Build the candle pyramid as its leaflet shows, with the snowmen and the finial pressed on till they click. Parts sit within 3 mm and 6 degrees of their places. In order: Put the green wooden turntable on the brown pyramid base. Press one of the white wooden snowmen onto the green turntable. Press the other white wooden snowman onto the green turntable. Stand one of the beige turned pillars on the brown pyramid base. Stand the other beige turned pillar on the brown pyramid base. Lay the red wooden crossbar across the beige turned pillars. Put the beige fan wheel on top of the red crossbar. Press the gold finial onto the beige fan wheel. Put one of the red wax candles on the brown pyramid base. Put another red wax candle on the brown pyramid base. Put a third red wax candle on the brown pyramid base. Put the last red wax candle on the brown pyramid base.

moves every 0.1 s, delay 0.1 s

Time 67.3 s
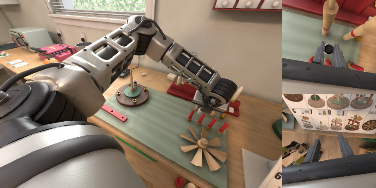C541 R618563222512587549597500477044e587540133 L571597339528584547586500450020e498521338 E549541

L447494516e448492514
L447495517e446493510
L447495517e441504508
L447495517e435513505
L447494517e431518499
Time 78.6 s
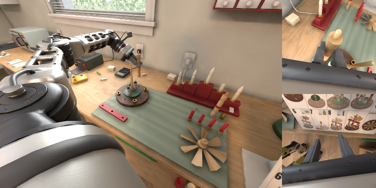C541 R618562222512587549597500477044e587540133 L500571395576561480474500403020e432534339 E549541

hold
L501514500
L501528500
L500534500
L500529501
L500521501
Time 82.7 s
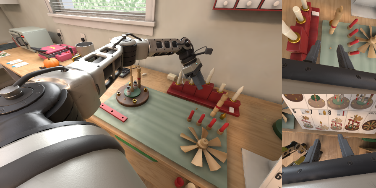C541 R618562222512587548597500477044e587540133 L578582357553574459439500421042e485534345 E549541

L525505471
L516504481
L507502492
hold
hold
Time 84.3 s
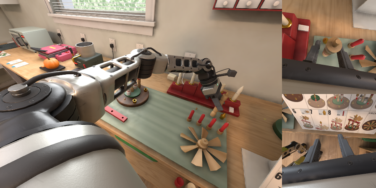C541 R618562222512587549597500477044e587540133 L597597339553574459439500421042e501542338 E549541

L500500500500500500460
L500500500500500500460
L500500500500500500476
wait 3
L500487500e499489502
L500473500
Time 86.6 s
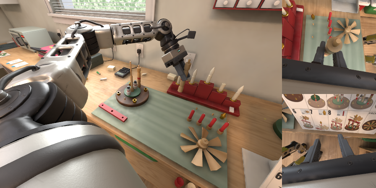C541 R618562222512587549597500477044e587540133 L546564349551574457435501424019e451526345 E549541

L448500511499502501500
L448501510500502501500
L448500510500502500500
L448500510500502500500
L448500511500502500500
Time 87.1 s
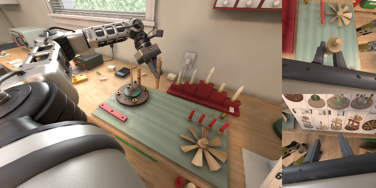C541 R618562222512587549597500477044e587540133 L518564354550574455433500426019e431530339 E549541

L448501511500502501500
L448502511500502501500
L450506511
L453512510500502500500
L462517507
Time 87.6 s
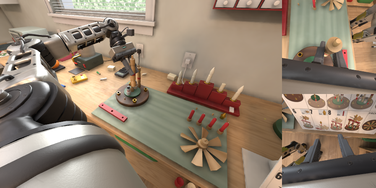C541 R618562222512587549597500477044e587540133 L491565360548574454431501428019e418533330 E549541

L473518505
L487512503500501501500
L496505502
hold
hold
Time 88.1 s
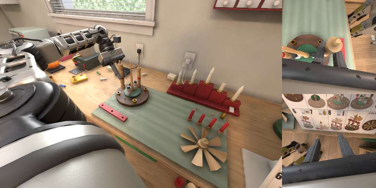C541 R618562222512587549597500477044e587540133 L478572362547574453429500429019e415534327 E549541

L500514500
L500528500
L500533500
L500529500
L500521500
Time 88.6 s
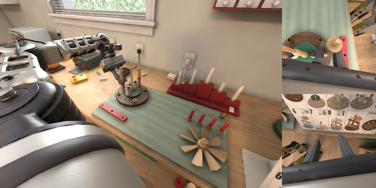C541 R618562222512587549597500477044e587540133 L478581362547574453429500430019e415534327 E549541

L500513500
L500509500
L500509500
L500511500
L500512500
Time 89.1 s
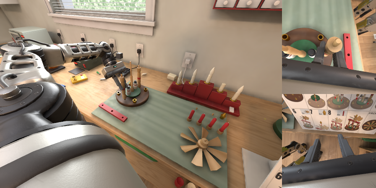C541 R618562222512587549597500477044e587540133 L478589362547574453429500429019e415534328 E549541

L500508500
L500503500
hold
hold
L500502500500500500522
hold
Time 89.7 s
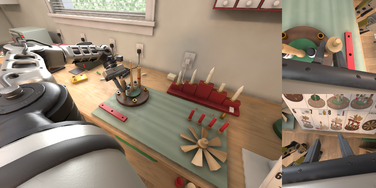C541 R618562223512587549597500477044e587540133 L478592362547574453429500429019e416534328 E549541

hold
hold
L494499506
L484499516
L473502513501498502508
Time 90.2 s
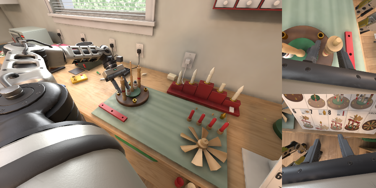C541 R618562222512587549597500477044e587540133 L478592363547574453429500429041e416534329 E549541

L465506498504494505500
L462509480506491507500
L465510466507490508500
L471510463507491508500e465497452
L477508468506492507500e474498457
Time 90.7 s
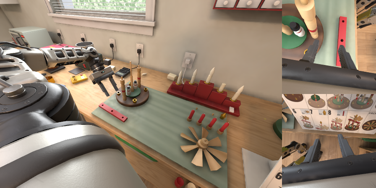C541 R618562222512587549597500477044e587540133 L461596359545582464438500422049e405533316 E549541

L485505479503494504500
L493503490
L499501498500500501500
L500500500
L500500500
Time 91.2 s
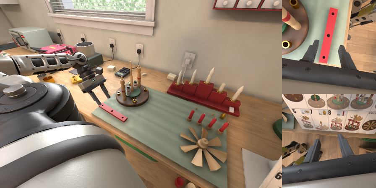C541 R618562222512587548597500477044e587540133 L454598349542587472445500417049e398532303 E549541

L502506498
L508515496
L513523494
L515528492
L513527492
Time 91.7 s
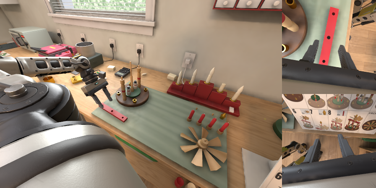C541 R618562222512587549597500477044e587540133 L457604347541587472444500417049e398533305 E549541

L510521494
L507513496
L503506498
hold
hold
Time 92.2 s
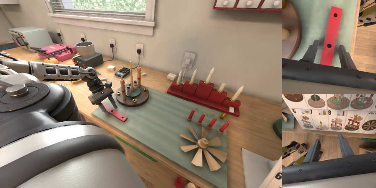C541 R618562222512587549597500477044e587540133 L462613345541587472444500417049e400533309 E549541

L500499500500500500460
L500499500500500500460
L500500500500500500460
L500500501500500500490
L500500500500500500490
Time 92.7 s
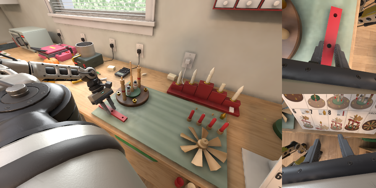C541 R618562222512587549597500477044e587540133 L461613345541587472444500417027e400533308 E549541

L500500500500500500490
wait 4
L500486500e496502493
L500471501500498500500
L501463502500491500500
L501463503500485499500
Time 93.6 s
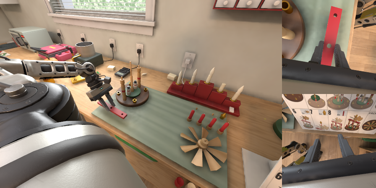C541 R618562222512587549597500477044e587540133 L462605345542587474446500416027e399533306 E549541

L501462504500482499500
L501462504499481500500e493497481
L501462504499481500500
L501463505500482500500
L500463505500482500500
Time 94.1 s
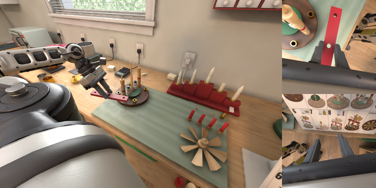C541 R618562222512587548597500477044e587540133 L462585347549587489478500403027e395530295 E549541

L501462505500481499500
L501462505500481499500e497496488
L500463505500482500500e498495491
L500464506500482500500e499494494
L502467507500481500500
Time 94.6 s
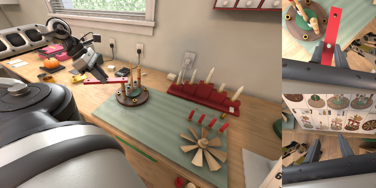C541 R618562222512587549597500477044e587540133 L462565350549587506511500401027e393527289 E549541

L506471510500481500500
L510476514500481499500
L514483518500482499500
L518489522500482500500
L521494525500481500500
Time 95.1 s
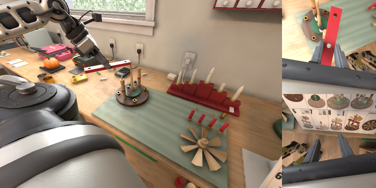C541 R618562223512587549597500477044e587540133 L467552357545587522544500410027e395521291 E549541

L524497528500481500500
L525499529500481499500e516498535
L525500529500481499500e518503537
L524499529501481500500e521506538
L523500527501482500500e524510538
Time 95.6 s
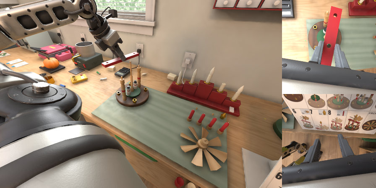C541 R618562222512587549597500477044e587540133 L479551372535587536572499431027e402519309 E549541

L519506521500486500500
L512510514500490500500
L505507507
hold
L500500500
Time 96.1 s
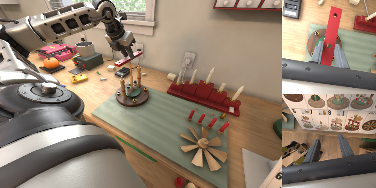C541 R618562222512587548597500477044e587540133 L486554380527587542584500446027e411523322 E549541

hold
L500501499
L501504499
L501506499500499500500
L501508500
L500509500
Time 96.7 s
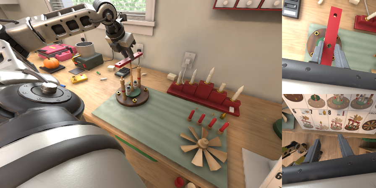C541 R618562222512587549597500477044e587540133 L487555380527587542584500446027e411523322 E549541

L500514499
L500520499
L500524500
L500524500
L500520500
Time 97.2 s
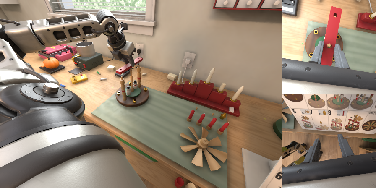C541 R618562222512587549597500477044e587540133 L487564380527587542584500446027e410522321 E549541

L500514500
L500513500
L500513500
L500509500
hold
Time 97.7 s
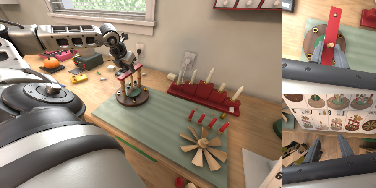C541 R618562222512587549597500477044e587540133 L487573380527587542584500446027e410521320 E549541

hold
hold
L500501500500500500523
hold
L500501500
hold
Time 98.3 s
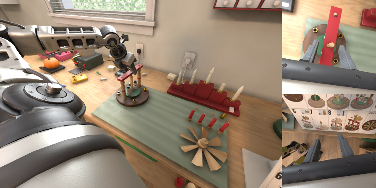C541 R618562222512587549597500477044e587540133 L487573380527587542584500446050e410521320 E549541

L498493496
L494480490
L499476480499500500494
L511482469498501501500
L524495462498501502500
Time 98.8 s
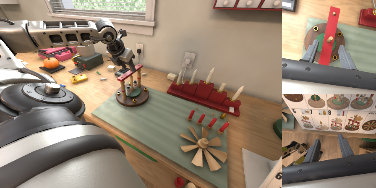C541 R618562223512587549597500477044e587540133 L486567376527587542584500446045e408519318 E549541

L533505461497501502500
L537512461497501502500
L538514461497501502500
L538514461497501502500
L538513461496501502500e550544533
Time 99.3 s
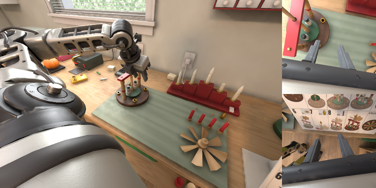C541 R618562222512587548597500477044e587540133 L502569355524590537583501445044e417530329 E549541

L538513461496502502500e556539528
L538513461497502502500e560536522
L538513461497501502500e564528516
L538513460497501502500e561513512
L538513460497502502500e558499509
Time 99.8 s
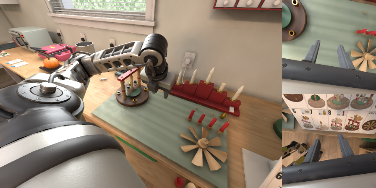C541 R618562222512587548597500477044e587540133 L522576334522592531582500443044e447549343 E549541

L537513461497502502500e556492505
L537513461496502502500e556489500
L537513460496501502500e555484497
L537513460496501502500e556485491
L537513461497502502500e553488487
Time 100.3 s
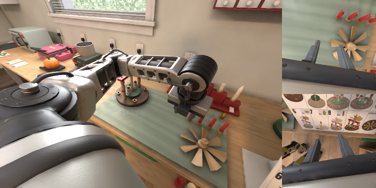C541 R618562222512587548597500477044e587540133 L542584313518595525581500441044e478546345 E549541

L534512465497502502500e547492484
L528509470497501501500
L519506480
L509503491
L502501498
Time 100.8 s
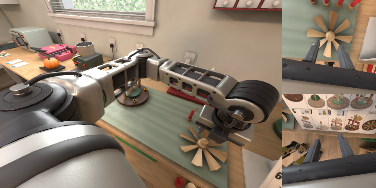C541 R618562222512587548597500477044e587540133 L558589297516596521580500439044e501543338 E549541

hold
hold
L502511503
L504523506
L505531507
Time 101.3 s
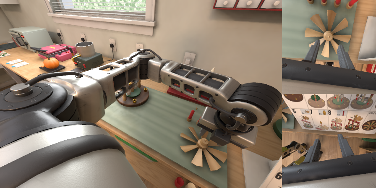C541 R618562223512587549597500477044e587540133 L559591297516596521579500439044e501544338 E549541

L506531507
L505527506
L503520505
L501510503
L501503501
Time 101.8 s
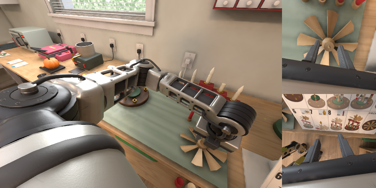C541 R618562222512587549597500477044e587540133 L562605300516597521579500439044e499551337 E549541

hold
L500500500500500500460
L500500500500500500460
L500500500500500500460
L500500500500500500490
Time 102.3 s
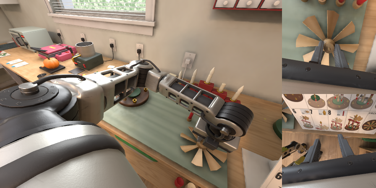C541 R618562222512587549597500477044e587540133 L562606300516596521579500439023e499551337 E549541

L500500500500500500490
L500500500500500500490
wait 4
L499485500
L496471502
L484464509
L471465516
L464464520
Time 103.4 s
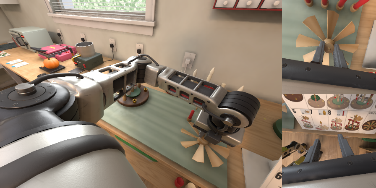C541 R618562223512587549597500477044e587540133 L559596302516596521579500439022e497547339 E549541

L463464520
L463464519
L463465520500499501500
L464465520
L464464520
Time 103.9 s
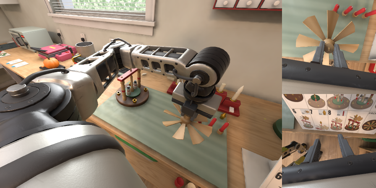C541 R618562222512587549597500477044e587540133 L538575313516596521580499440022e472535347 E549541

L464464520
L463464520e456483497
L463464520e457484494
L464464520
L464466522500499501500
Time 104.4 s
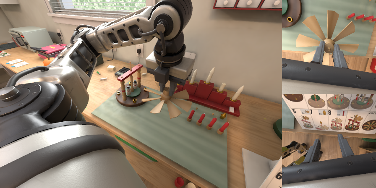C541 R618562222512587549597500477044e587540133 L521558322516596521580500440022e453529346 E549541

L464470526
L466477533
L467484539
L470491544
L472496547500499500500
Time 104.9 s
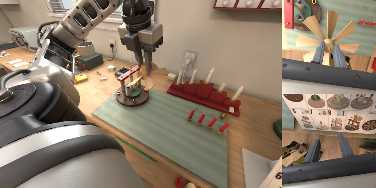C541 R618562222512587549597500477044e587540133 L502544338515597521580500440022e433528339 E549541

L474499548
L474500548
L474500548
L474500549
L474500549
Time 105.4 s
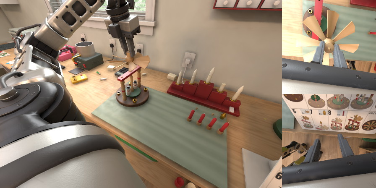C541 R618562222512587549597500477044e587540133 L487543363516597520581499441022e422530333 E549541

L475501546501499500500
L481505536
L488510524
L495508512
hold
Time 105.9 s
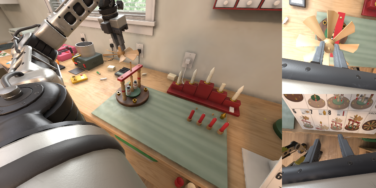C541 R618562222512587549597500477044e587540133 L476545383516597520581499441022e421531332 E549541

hold
hold
hold
L511501497
L521502494
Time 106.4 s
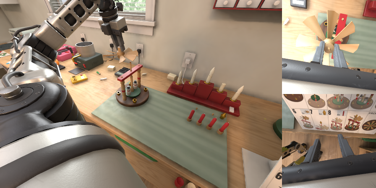C541 R618562222512587549597500477044e587540133 L476546384515597521581500442022e421531332 E549541

L526503492
L524503493
L517505495
L508507497
L502507499
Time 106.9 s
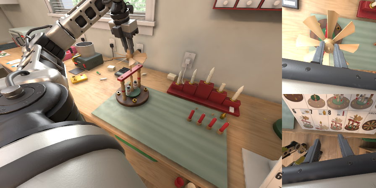C541 R618562222512587548597500477044e587540133 L487548381515597521581500442022e426531336 E549541

L500507500
L500509500
L500512500
L500513500
L500513500
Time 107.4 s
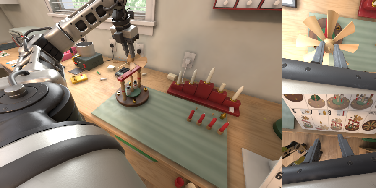C541 R618562222512587549597500477044e587540133 L487553381515597521581500441022e424531335 E549541

L500508500
hold
hold
L500501500500500500522
hold
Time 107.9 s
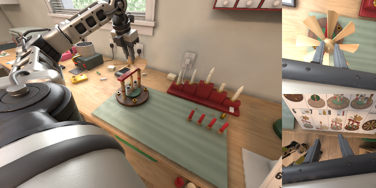C541 R618562223512587549597500477044e587540133 L487556381515597521581500442022e423532334 E549541

hold
hold
L500497500
L500484501
L504473500500500500496
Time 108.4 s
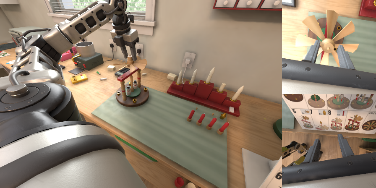C541 R618562222512587549597500477044e587540133 L487555381515597521581500442044e423532334 E549541

L520478496501500500500e520495511
L537491492502500499500e524496513
L548506490e526498513
L551516490502501499500
L552519490502501498500
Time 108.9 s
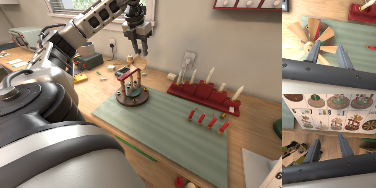C541 R618562222512587549597500477044e587540133 L503549378516596523581500441040e433530340 E549541

L551520490502500498500
L551521490502500498500
L552521490502501498500
L552520490502501498500
L551520489503500498500
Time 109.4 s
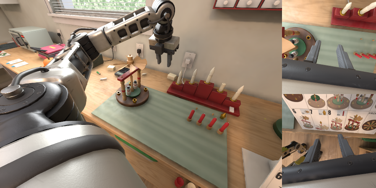C541 R618562222512587548597500477044e587540133 L531560372520594526580500441040e451532346 E549541

L551520488503500498500
L550520487502501498500
L548522483502501498500
L546522478503500498500
L543523473503500498500
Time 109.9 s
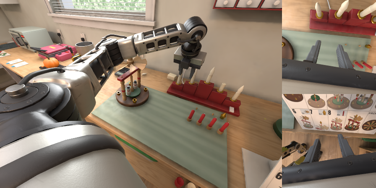C541 R618562222512587548597500477044e587540133 L557571365522593530580500440040e473536347 E549541

L540523469502501498500
L538524468502501498500
L538524467502500498500
L538524467502500498500
L538524467502501498500
